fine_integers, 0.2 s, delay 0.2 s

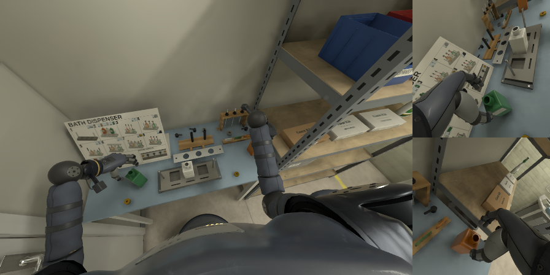R 459 -389 152, 0 0 -100, 19 -98 0, 62, tips 15 9 125, 24 85 126, 7 85 126, -10 40 66, -21 39 59. L 426 268 152, 0 0 -100, -73 68 0, 64, tips 15 -8 124, 23 -87 125, 6 -87 125, -10 -40 66, -21 -39 59. Base. Camera 120 -17 739, 56 -13 -82, -23 -97 0
45920,-38917,15208,31265,2922,62,6160,1479,859,12460,2381,8522,12559,684,8516,12565,-965,4023,6575,-2093,3917,5909,42582,26755,15160,12520,-28769,26,6363,1500,-827,12442,2339,-8671,12548,580,-8708,12526,-1008,-3953,6581,-2142,-3873,5892,0,0,0

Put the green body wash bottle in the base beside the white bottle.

45922,-38903,15197,31266,2923,60,6121,1475,824,12461,2379,8555,12556,684,8498,12562,-968,4025,6552,-2113,3922,5892,42734,26743,13333,12648,-28720,25,6592,1509,-676,12435,2328,-8747,12543,580,-8758,12533,-1018,-3948,6623,-2139,-3878,5966,0,0,0
